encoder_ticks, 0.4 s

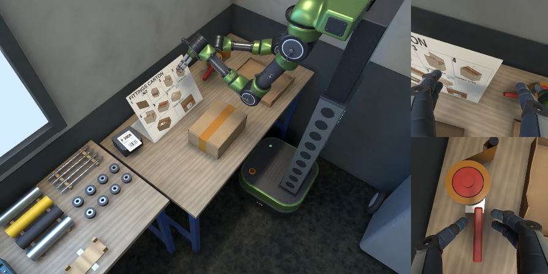R joints -26 27 62 -29 -56 -167, 652 -48 96, 5 -37 -93, -97 -24 4, 41, tips 0 -30 145, 12 29 146, -12 29 147. L joints 3 15 106 36 -88 95, 653 198 272, 49 9 -87, 18 -98 0, 126, tips 0 75 145, 12 -74 147, -12 -74 147. Torso joints 708. Base. Camera -184 1178 1368, 34 -47 -82, -81 -59 1
1754,2352,2755,1720,1408,143,41,0,-30,145,12,29,146,-12,29,147,2087,2224,3258,2463,1051,3134,126,0,75,145,12,-74,147,-12,-74,147,708,0,0,2048

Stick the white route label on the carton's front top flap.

1755,2353,2765,1725,1394,145,39,0,-28,145,12,27,146,-12,27,147,2087,2224,3258,2463,1051,3134,126,0,73,145,12,-72,147,-12,-72,147,708,0,0,2048
